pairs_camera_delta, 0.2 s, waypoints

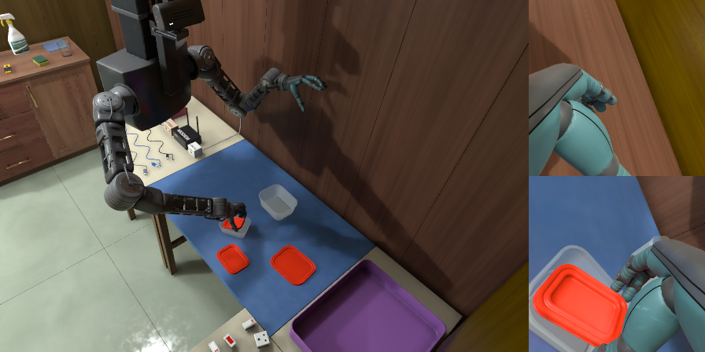R -107 199 1565, 26 75 61, 31 -66 69, 61, tips 15 7 125, 24 85 125, 6 82 125, -10 43 56. L 180 -295 1382, 57 80 -21, -46 52 72, 96, tips 15 12 123, 21 -106 124, 4 -106 125, -13 -107 122. Base. Camera 1312, 6 -71 -70

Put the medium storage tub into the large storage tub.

R: position x=+1 y=-6 z=-6 grip=+8 thumb thumb_x=+0 thumb_y=-4 thumb_z=+0 index index_x=+0 index_y=+4 index_z=+0 middle middle_x=+0 middle_y=+4 middle_z=+0 ring ring_x=+0 ring_y=+0 ring_z=+0 | base forward=+0 left=+0 turn_left=+0.0
